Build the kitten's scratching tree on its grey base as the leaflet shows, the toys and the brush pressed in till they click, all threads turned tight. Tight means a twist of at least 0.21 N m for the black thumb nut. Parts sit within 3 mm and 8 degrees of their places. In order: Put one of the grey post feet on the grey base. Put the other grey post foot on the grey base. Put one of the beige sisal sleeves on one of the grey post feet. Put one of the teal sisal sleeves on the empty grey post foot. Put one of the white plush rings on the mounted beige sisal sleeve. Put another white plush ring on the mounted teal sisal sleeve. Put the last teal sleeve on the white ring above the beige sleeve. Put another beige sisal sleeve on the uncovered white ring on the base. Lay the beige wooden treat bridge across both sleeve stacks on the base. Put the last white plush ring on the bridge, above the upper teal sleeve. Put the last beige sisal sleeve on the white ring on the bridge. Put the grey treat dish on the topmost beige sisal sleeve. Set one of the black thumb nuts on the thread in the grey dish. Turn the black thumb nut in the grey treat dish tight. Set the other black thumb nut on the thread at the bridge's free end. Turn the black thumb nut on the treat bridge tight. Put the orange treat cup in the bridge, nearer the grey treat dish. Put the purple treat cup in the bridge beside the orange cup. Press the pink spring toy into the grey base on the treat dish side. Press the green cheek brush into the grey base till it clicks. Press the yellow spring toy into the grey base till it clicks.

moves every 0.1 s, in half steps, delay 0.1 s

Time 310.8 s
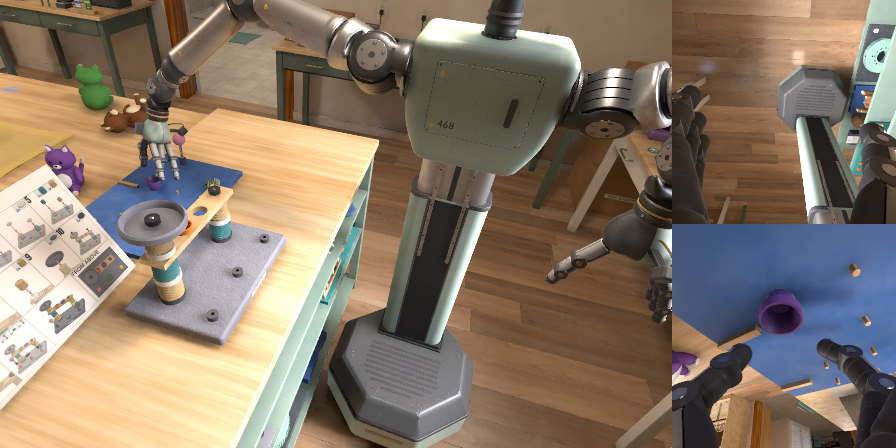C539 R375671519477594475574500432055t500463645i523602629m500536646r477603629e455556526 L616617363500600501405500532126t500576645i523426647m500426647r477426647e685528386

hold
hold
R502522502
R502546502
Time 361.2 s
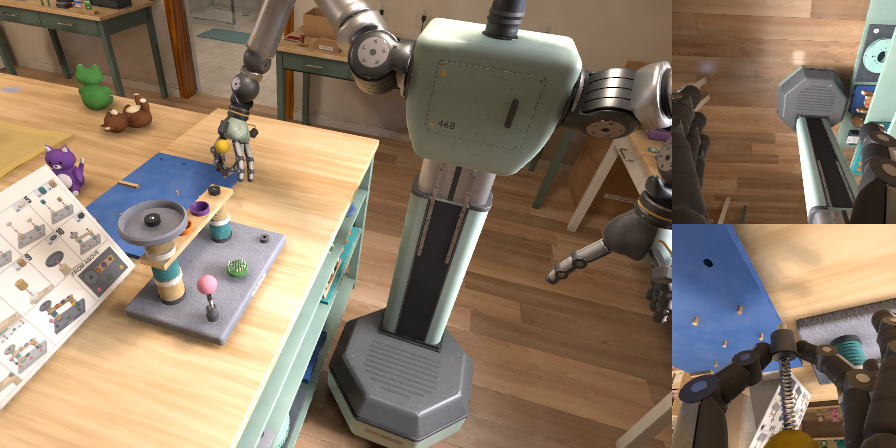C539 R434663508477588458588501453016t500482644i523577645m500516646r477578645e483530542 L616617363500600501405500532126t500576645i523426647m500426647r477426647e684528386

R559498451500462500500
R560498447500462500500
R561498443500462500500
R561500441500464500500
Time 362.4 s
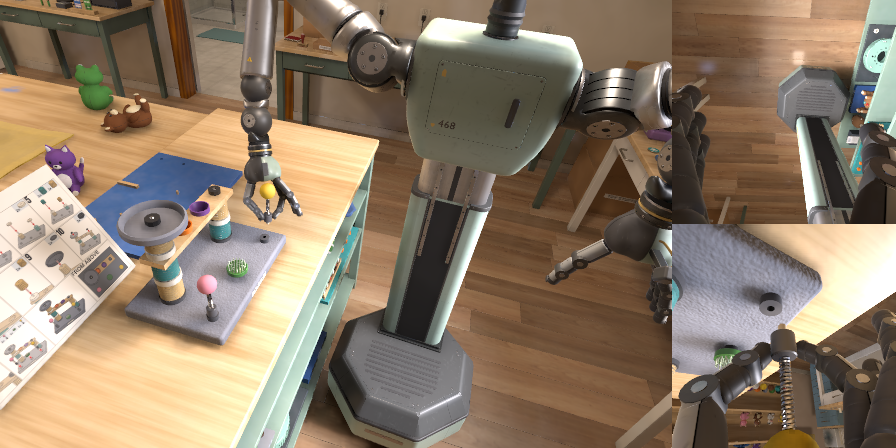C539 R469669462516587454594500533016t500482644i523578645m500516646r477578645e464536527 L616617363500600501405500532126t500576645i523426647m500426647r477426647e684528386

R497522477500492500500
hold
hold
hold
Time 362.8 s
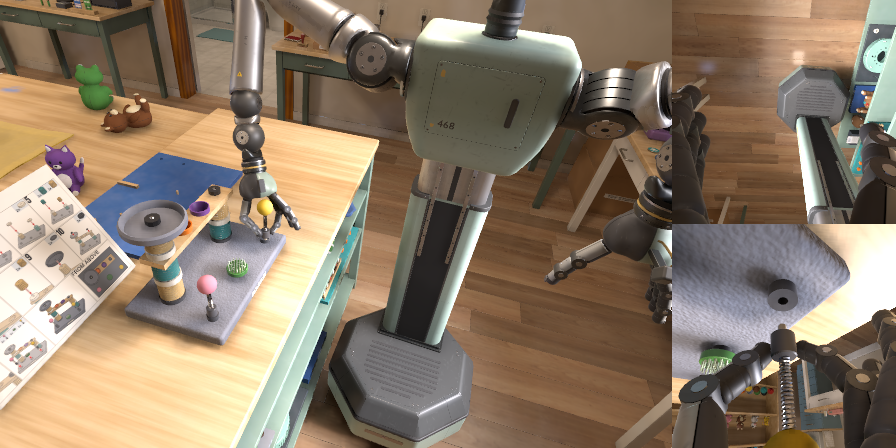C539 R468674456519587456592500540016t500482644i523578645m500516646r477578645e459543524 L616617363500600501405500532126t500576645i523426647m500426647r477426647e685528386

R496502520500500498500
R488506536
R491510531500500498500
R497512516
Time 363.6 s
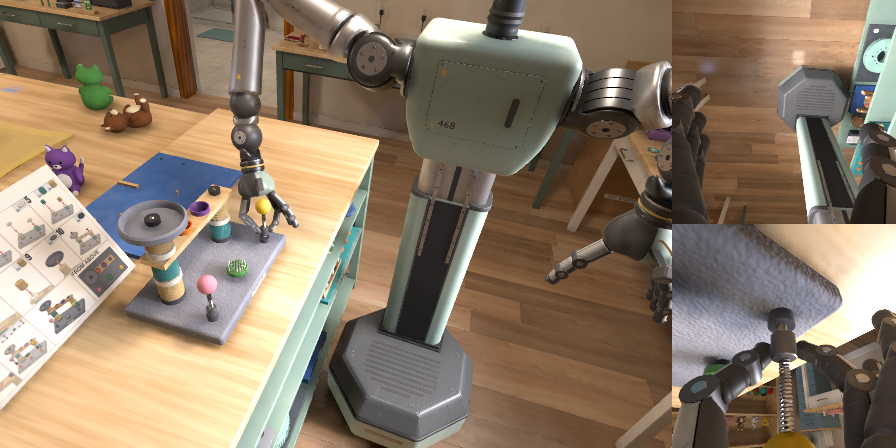C539 R467676461521587456592499540016t500482644i523578645m500516646r477578645e458543523 L616617363500600501405500532126t500576645i523426647m500426647r477426647e685528386

R501508504t500518492m500474487
Rt500520491m500471485
R501506504t500524489m500466482
R501498504t500524488m500465480
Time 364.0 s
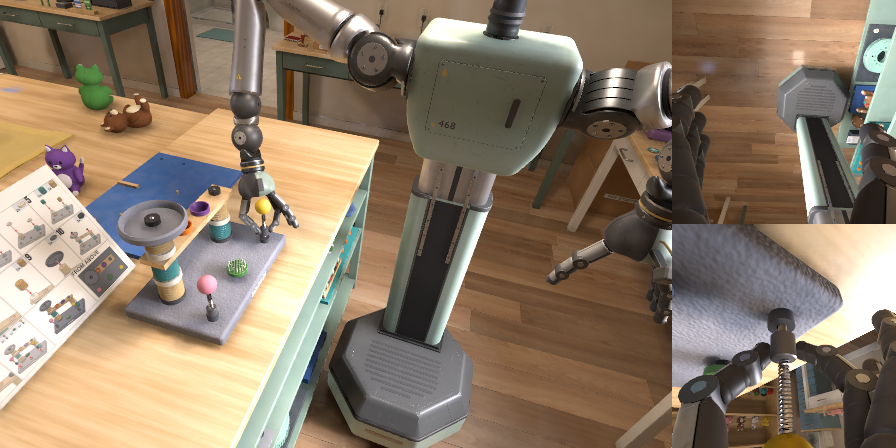C539 R467677461520587456592499540015t500483644i523578645m500515645r477578645e458544523 L617617363500600501405500532126t500576645i523426647m500426647r477426647e684528386

R502490502e507496508
R506486493
R509484486
R513486478500500502500
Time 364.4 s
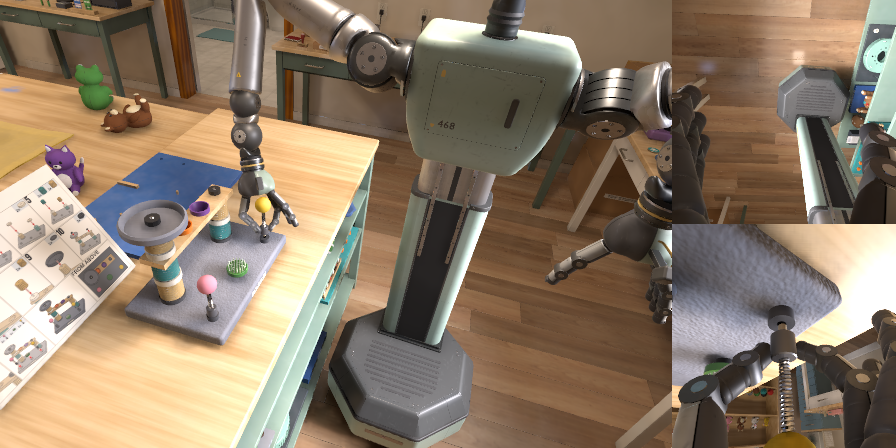C539 R467675461521587456592498540015t500483644i523578645m500515645r477578645e459543525 L616617363500600501405500532126t500576645i523426647m500426647r477426647e684528386

R511490476499500504500
R508494483
hold
R502498500
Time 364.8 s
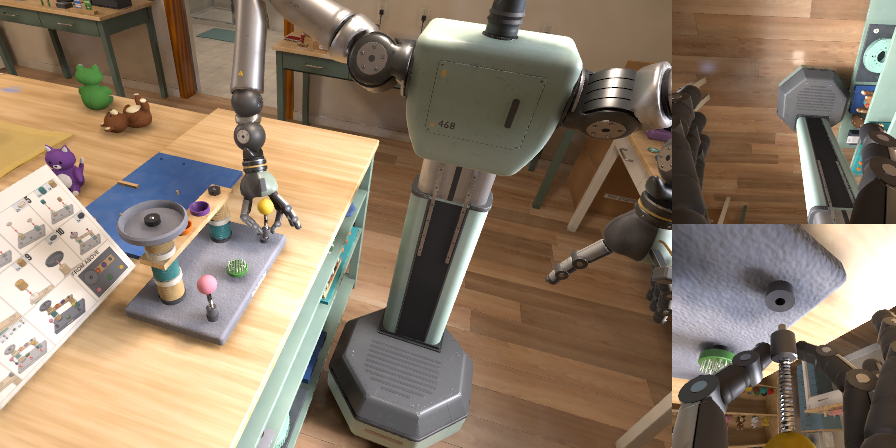C539 R469673456519588456592500540015t500483644i523578645m500515645r477578645e459543524 L616617363500600501405500532126t500576645i523426647m500426647r477426647e684528386

hold
R501500504
R494504519496500499500
R489510532493500496500
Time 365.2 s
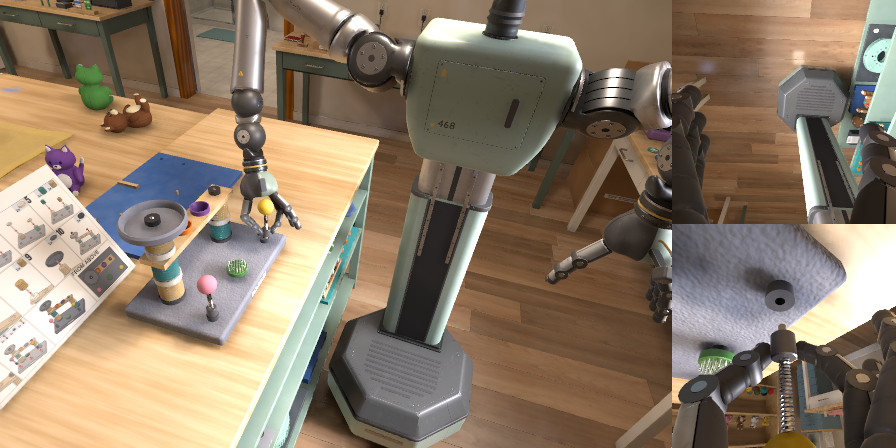C539 R469673456519587455592500540015t500483644i523578645m500515645r477578645e459543524 L616617363500600501405500532126t500576645i523426647m500426647r477426647e685528386

R492514527
R498514512
R500514502
R500512500
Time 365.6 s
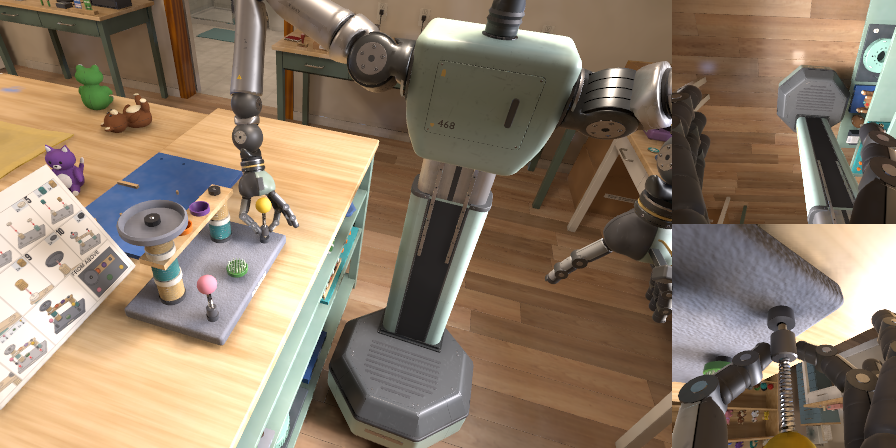C539 R467677461521586453592500540015t500483644i523578645m500515645r477578645e459544525 L616617363500600501405500532126t500576645i523426647m500426647r477426647e685528386

R502506500
hold
hold
R504504503
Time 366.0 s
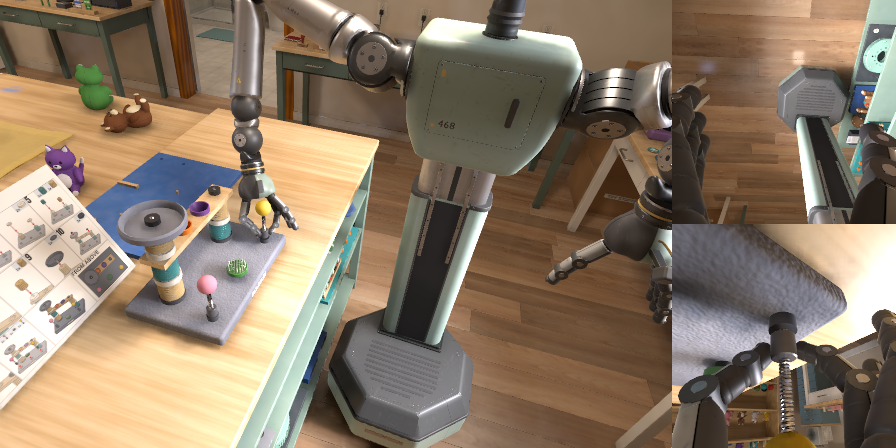C539 R467678460521586453592500540014t500483644i523578645m500515645r477578645e458545524 L616617363500600501405500532126t500576645i523426647m500426647r477426647e685528386

R502510500
R502514500
R502514502
R504514503
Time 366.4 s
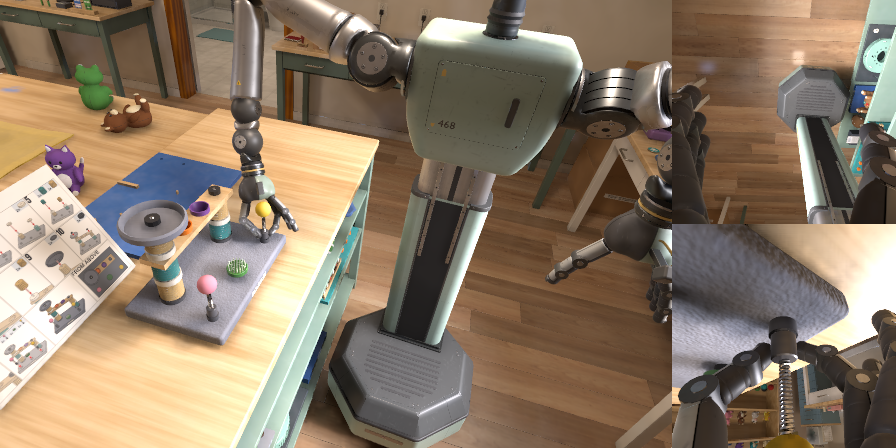C539 R467679460520586452592500540014t500483644i523578645m500515645r477578645e457547524 L616617363500600501405500532126t500576645i523426647m500426647r477426647e684528386

hold
hold
hold
R502508502
R502502502
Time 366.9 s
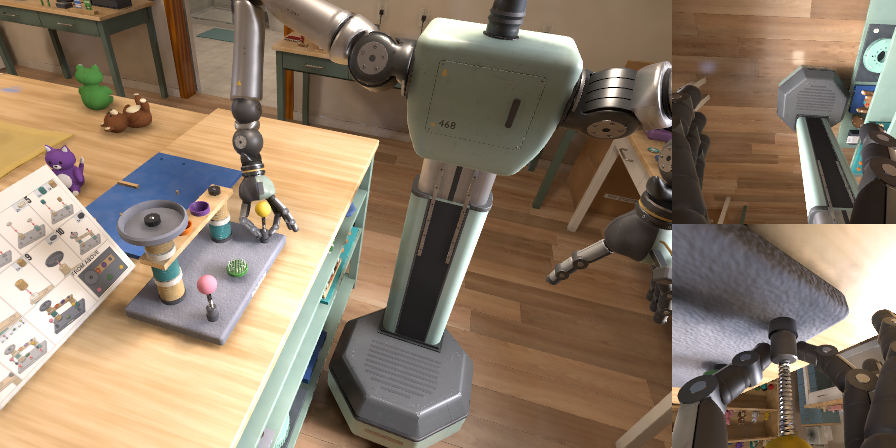C539 R467679460520586452592500540014t500483643i523578645m500515645r477578645e457547524 L617617363500600501405500532126t500576645i523426647m500426647r477426647e684528386

R502498500
R502494500
R504492501
R504494501
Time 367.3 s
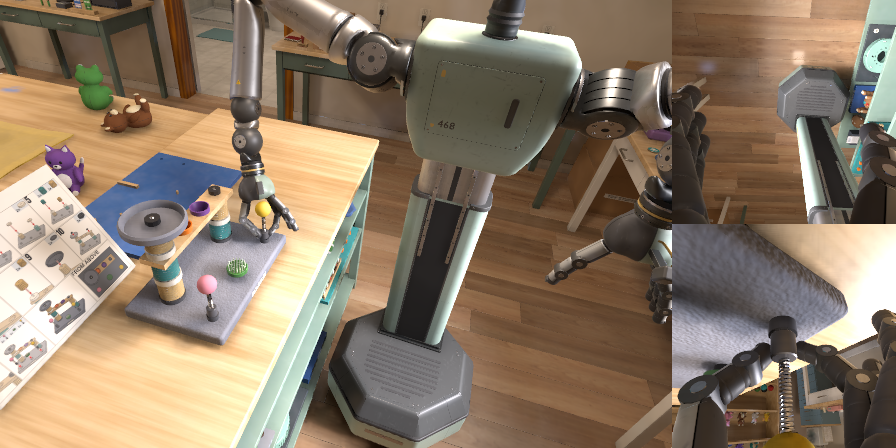C539 R467679461521586453592500540014t500483644i523578645m500515645r477578645e457546524 L616617363500600501405500532126t500576645i523426647m500426647r477426647e684528386

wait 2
Rt500513495m500481492
Rt500501500m500499500
Rt500499500m500501500
hold
Rt500500499m500500499
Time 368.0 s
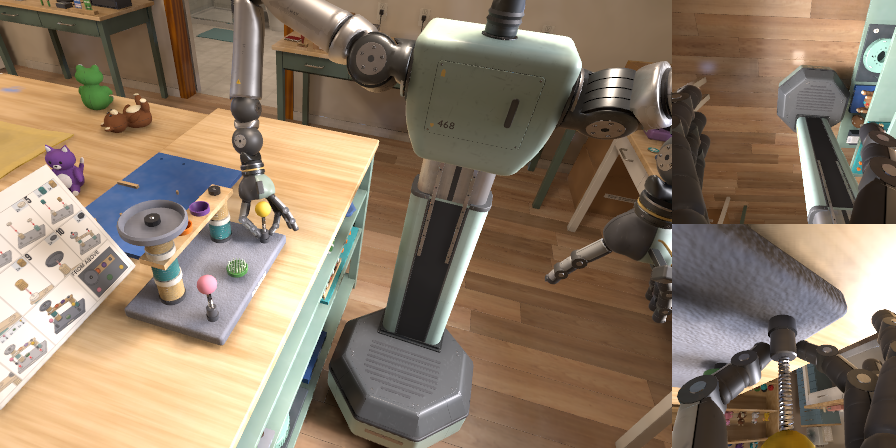C539 R467679460521586453592500540018t500481644i523578645m500517646r477578645e457546524 L616617363500600501405500532126t500576645i523426647m500426647r477426647e685528386

R502498502t500499499m500500499
Rt500496500i500502499m500505500r500502499
Rt500490500i500513493m500511500r500513493
Ri500517491m500510501r500514492
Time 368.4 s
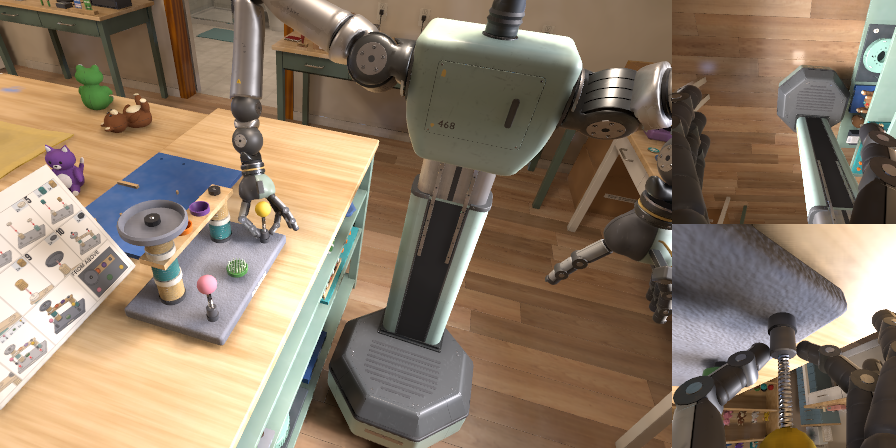C539 R467678460521586453592500540023t500479644i523578645m500519645r477578645e458546524 L616617363500600501405500532126t500576645i523426647m500426647r477426647e685528386

Rt500493501i500516490r500514492
Rt500497501i500513491r500513491
Ri500505496r500511491
Rr500508493
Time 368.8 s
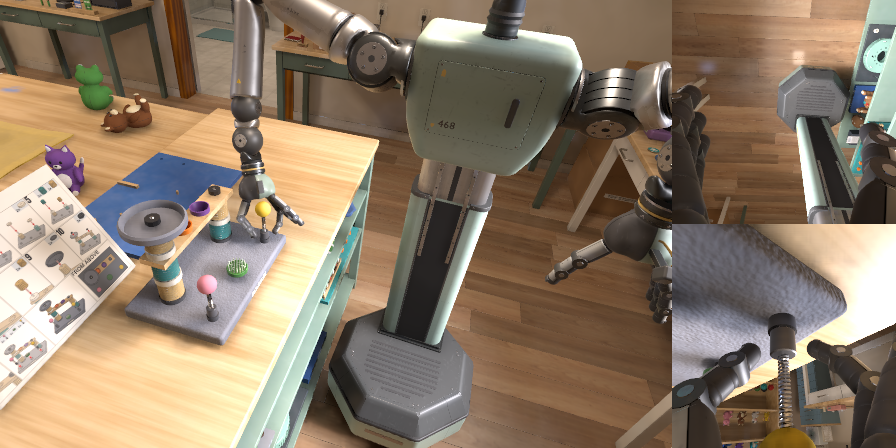C539 R467678460521586453592500540039t500471645i523596635m500527646r477596635e458546524 L616617363500600501405500532126t500576645i523426647m500426647r477426647e685528386

Ri500504497
Ri500504496
hold
Ri500503497
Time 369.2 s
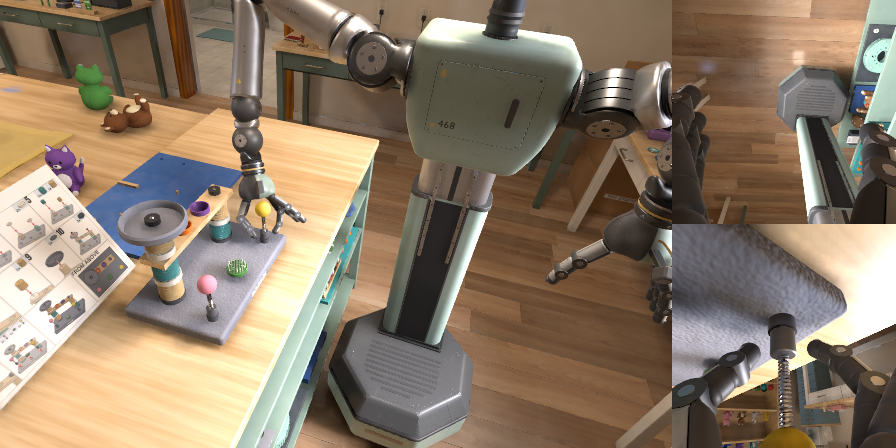C539 R467678460521586453592500540039t500470645i523600631m500527646r477602629e458546524 L616617363500600501405500532126t500576645i523426647m500426647r477426647e685528386

hold
R498492510
R493484523
R491480531
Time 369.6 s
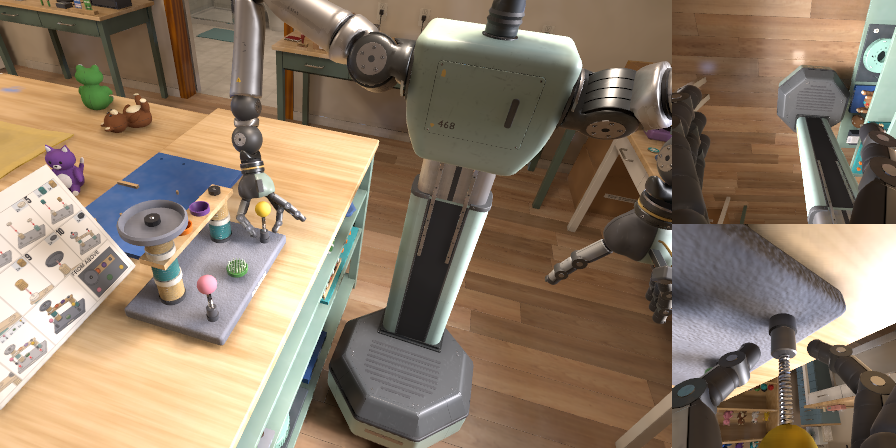C539 R466677462521586453592500540039t500471645i523602629m500527646r477602629e458545524 L616617363500600501405500532126t500576645i523426647m500426647r477426647e685528386

R493476535
R505474546
R524472562
R525474575
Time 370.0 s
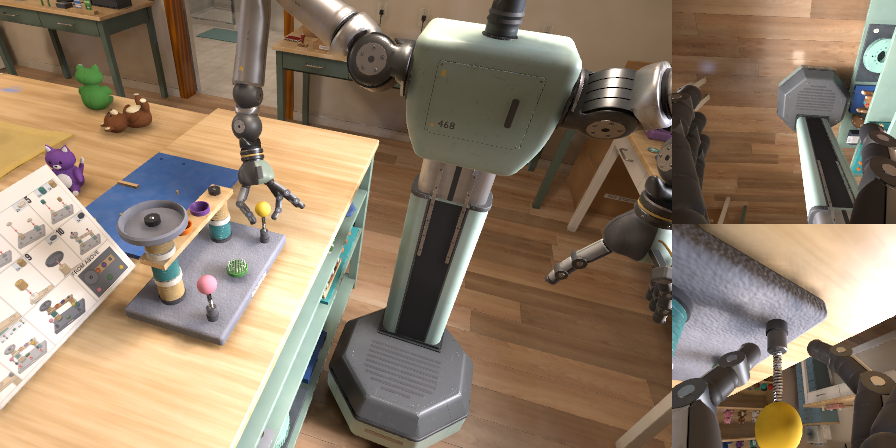C539 R466673471521586453592500540039t500470645i523602629m500527646r477602629e462538526 L616617363500600501405500532126t500576645i523426647m500426647r477426647e685528386

R507476583e534466515
R488480575
R475486560
R475492540
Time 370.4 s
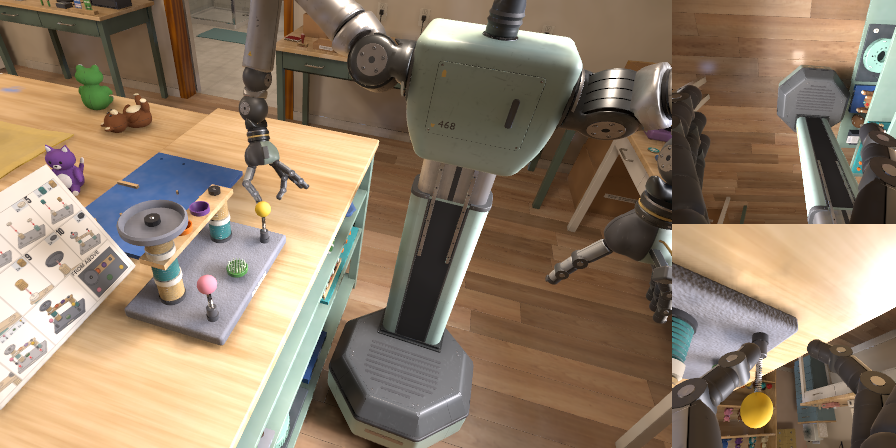C539 R466668487520586453592500540039t500471645i523602629m500528646r477602629e469531528 L617617363500600501405500532126t500576645i523426647m500426647r477426647e684528386

hold
R499498504
hold
hold
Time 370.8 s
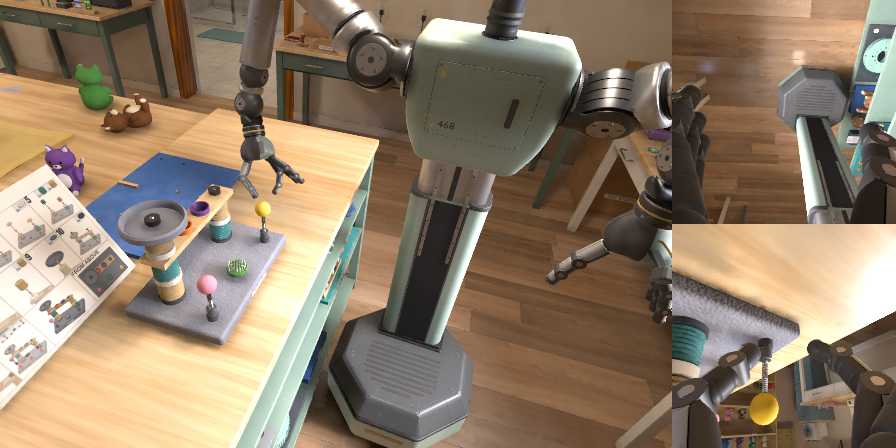C539 R464667490521586453592500540039t500471645i523602629m500528646r477602629e470530529 L616617363500600501405500532126t500576645i523426647m500426647r477426647e684528386

hold
hold
hold
hold
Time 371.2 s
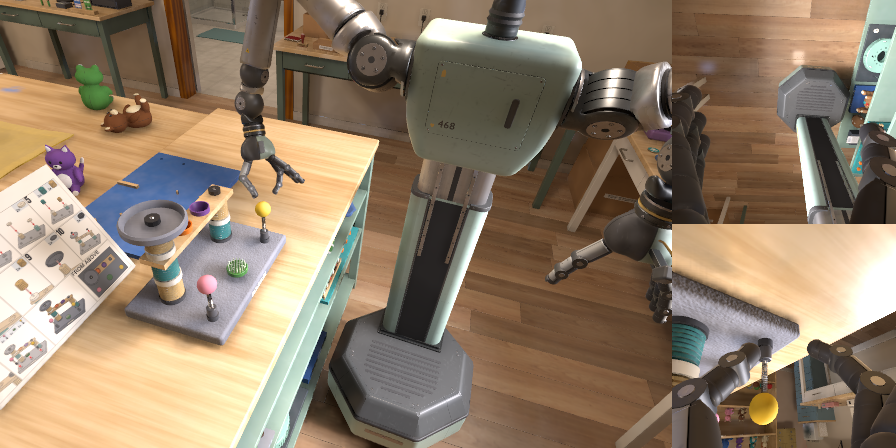C539 R464667490521586453592500540039t500471645i523602629m500528646r477602629e470530529 L616617363500600501405500532126t500576645i523426647m500426647r477426647e684528386

hold
hold
hold
hold
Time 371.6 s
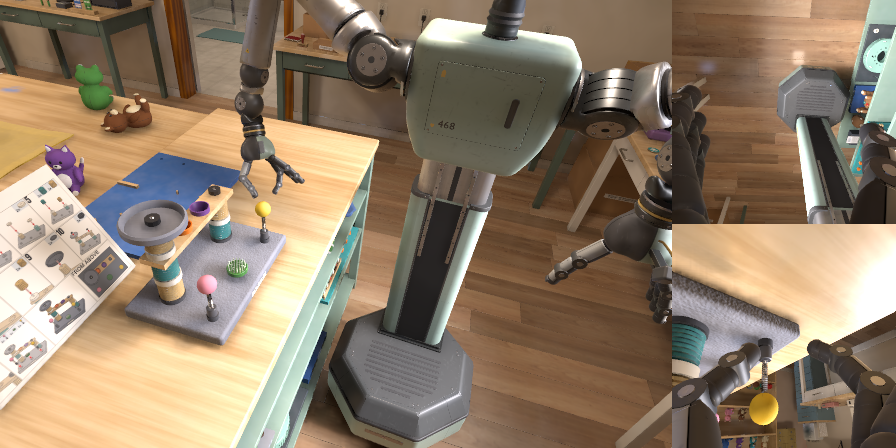C539 R464667490521586453592500540039t500471645i523602629m500528646r477602629e470530529 L616617363500600501405500532126t500576645i523426647m500426647r477426647e684528386

done
